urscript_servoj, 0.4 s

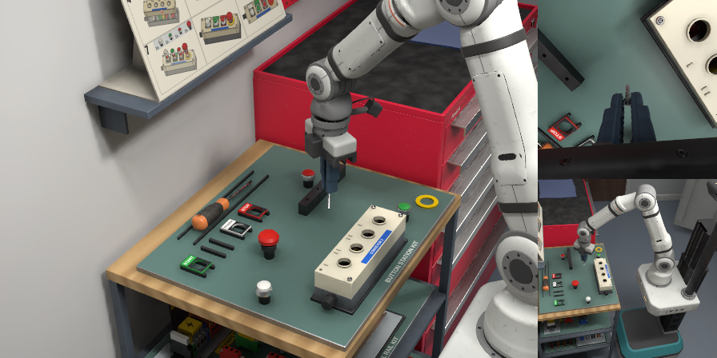R joints 19 20 116 -1 43 -77, 495 -153 930, 1 -1 -100, -85 53 -1, 7. Torso joints 462. Base. Camera -116 1024 1799, 45 -71 -54, -85 -52 -3
servoj([0.3347, 0.3531, 2.0213, -0.0091, 0.7558, -1.3411])
rq_move(238)
set_torso([0.462])
set_base([0.000, 0.000, 0.0000])

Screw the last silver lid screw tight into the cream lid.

servoj([0.1879, 0.2423, 2.1700, 0.0019, 0.7186, -2.0572])
rq_move(254)
